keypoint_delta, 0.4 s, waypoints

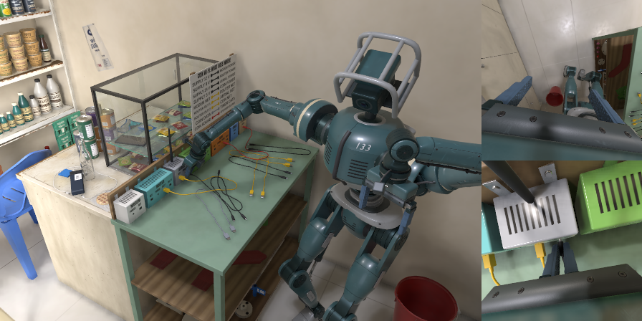R -224 973 1444, -35 91 21, 49 -1 87, 9. L 371 626 741, 0 100 0, -58 0 82, 110. Base. Camera 1800, 1 53 85, 100 -2 0

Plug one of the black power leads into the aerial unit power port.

R493498504498496510489497494 L499500501500500499500499499 B500500500
